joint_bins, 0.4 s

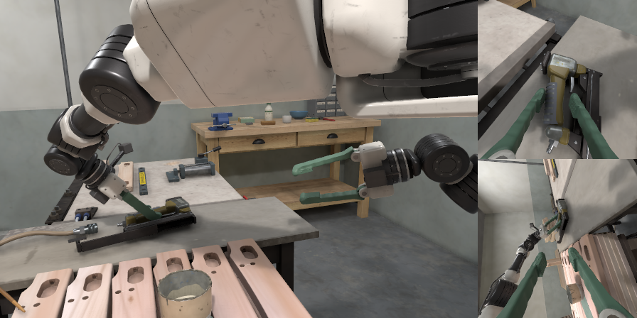R joints 57 10 -83 124 35 -53 -87, 446 170 150, 64 72 -25, -9 -26 -96, 46. L joints -65 144 47 32 -12 69 -122, 753 431 32, 16 -66 -74, -98 -21 -3, 50. Torso joints 423. Camera -81 570 350, 88 -42 -22, -44 -90 -3

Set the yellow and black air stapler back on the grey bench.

128 128 128 128 128 128 128 95 149 118 121 152 122 122 130 103 128
